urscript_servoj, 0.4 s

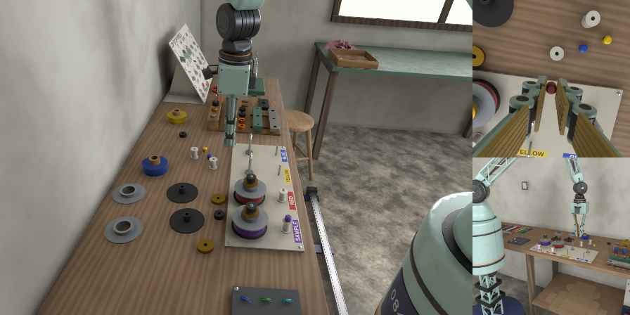R joints 52 45 116 0 18 -53, 457 -547 120, 2 -2 -100, 0 -100 2, 15. Torso joints 228. Base. Camera 435 312 610, 0 -84 -55, -100 -4 6
servoj([0.9097, 0.7779, 2.0266, 0.0082, 0.3141, -0.9189])
rq_move(233)
set_torso([0.228])
set_base([0.000, 0.000, 0.0000])

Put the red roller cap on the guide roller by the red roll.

servoj([0.9440, 0.7264, 2.2294, 0.0047, 0.1841, -0.9497])
rq_move(242)
set_base([0.000, 0.000, -0.0001])
